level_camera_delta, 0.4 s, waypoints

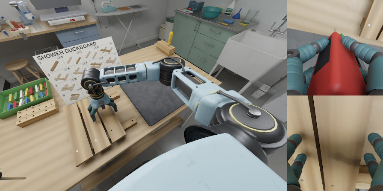R -208 491 277, -6 100 -7, 83 9 55, 98, tips 18 -57 131, 19 57 131, -19 57 131, -19 -57 131. L -383 293 -3, 0 100 0, 70 0 71, 15, tips 22 15 129, 19 -16 130, -19 -15 129, -19 18 130. Base. Head -34 52. Camera 554, 0 78 62, 100 0 0

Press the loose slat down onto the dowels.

R504481494500500500501t500500500i500500500m500500500r500500500 L500499500500500500485t497470482i499543468m499543462r498455468
